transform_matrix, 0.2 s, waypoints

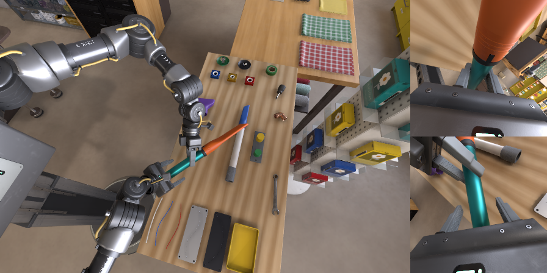R 447 245 969, 35 61 -71, 75 -64 -18, 75. L 494 297 982, 10 -65 -75, 52 -61 60, 34. Camera 624 105 1697, -13 39 -91, 97 26 -2
right matrix: 0.563 0.748 0.350 0.447 0.473 -0.640 0.606 0.245 0.677 -0.176 -0.714 0.969; gripper: 0.075
left matrix: 0.847 0.522 0.101 0.494 0.453 -0.608 -0.653 0.297 -0.279 0.599 -0.751 0.982; gripper: 0.034

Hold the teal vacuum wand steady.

right matrix: 0.562 0.749 0.351 0.450 0.470 -0.639 0.609 0.251 0.680 -0.177 -0.711 0.962
left matrix: 0.847 0.523 0.100 0.494 0.452 -0.607 -0.654 0.297 -0.281 0.599 -0.750 0.983; gripper: 0.000
